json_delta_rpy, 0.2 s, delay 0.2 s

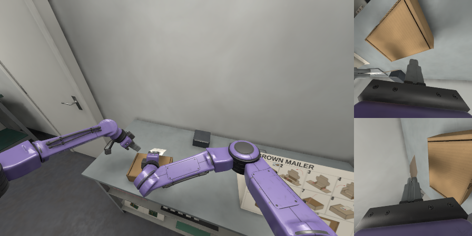R 521 67 198, 87 -2 -48, -48 13 -87, 0. L 597 176 162, 11 -45 -89, 84 52 -16, 0. Base. Camera 136 -8 714, 80 -8 -60, -10 -100 0

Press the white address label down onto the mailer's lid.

{}
